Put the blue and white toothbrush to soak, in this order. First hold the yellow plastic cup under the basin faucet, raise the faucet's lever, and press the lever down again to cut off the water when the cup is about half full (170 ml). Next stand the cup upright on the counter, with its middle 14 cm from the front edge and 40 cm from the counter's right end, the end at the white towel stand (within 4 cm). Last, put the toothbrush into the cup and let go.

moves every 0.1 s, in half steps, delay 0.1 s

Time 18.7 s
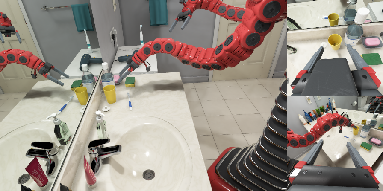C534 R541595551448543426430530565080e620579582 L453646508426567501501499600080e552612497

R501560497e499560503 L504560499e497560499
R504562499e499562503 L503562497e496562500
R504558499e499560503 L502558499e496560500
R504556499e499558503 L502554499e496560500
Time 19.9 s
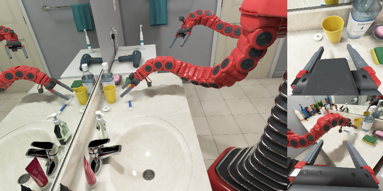C534 R541617551448543426430529565080e620601582 L453667508426567501502500600080e551634497

L491502499
L478508500
L455518500
L438526500
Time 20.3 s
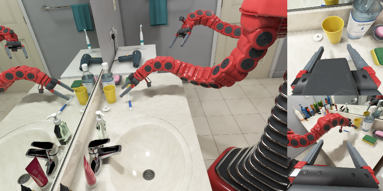C534 R541617551448543426430529565080e620601582 L451668508426567501501500600080e549634495

L425526499500500500500
L423526499
L426518498500500500500
L435512497
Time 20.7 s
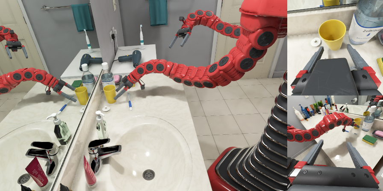C534 R541617551448543426430529566080e620601582 L439672508426567500501500600080e536631490

L439504497
L446502499
L457502499
L468496499
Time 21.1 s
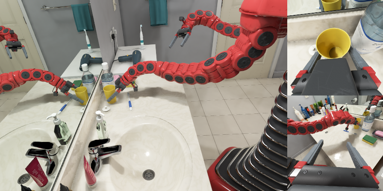C534 R541617551448543426430529566080e620601582 L429674508426567500501501600080e525624487

hold
L492492501
hold
hold
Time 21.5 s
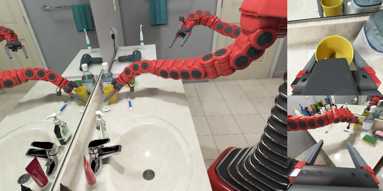C534 R541617551448543426430529565080e620601582 L426674508426567501501500600080e522621486

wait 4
L504496499
hold
hold
L504496500500500500495
hold
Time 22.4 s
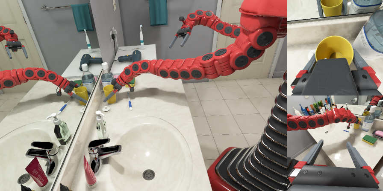C534 R541617551448543426430529565080e620601582 L426674508426567501501500600077e522621486

L504498500500500500495
L502498499500500500495
L502498499500500500495
L502496499500500500495
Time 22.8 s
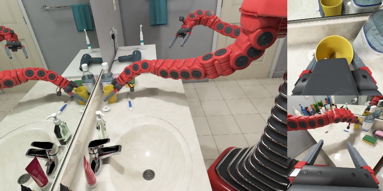C534 R541617551448543426430529565080e620601582 L426674508426567501501500600069e522621486

hold
L504496499500500500495
hold
L508488499
L516478498
L530460495
